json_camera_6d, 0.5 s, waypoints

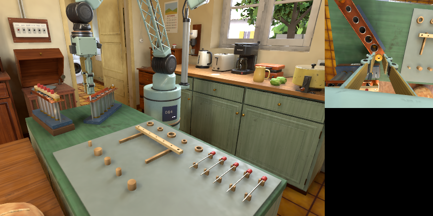R -363 -98 959, -1 94 34, 62 28 -74, 28. Base. Camera 426, 0 -94 -34
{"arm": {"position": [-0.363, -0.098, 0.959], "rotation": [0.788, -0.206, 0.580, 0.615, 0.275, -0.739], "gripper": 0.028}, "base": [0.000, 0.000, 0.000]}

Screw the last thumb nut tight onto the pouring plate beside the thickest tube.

{"arm": {"position": [-0.364, -0.087, 0.964], "rotation": [0.789, -0.206, 0.579, 0.614, 0.274, -0.740], "gripper": 0.020}, "base": [-0.001, 0.000, -0.001]}
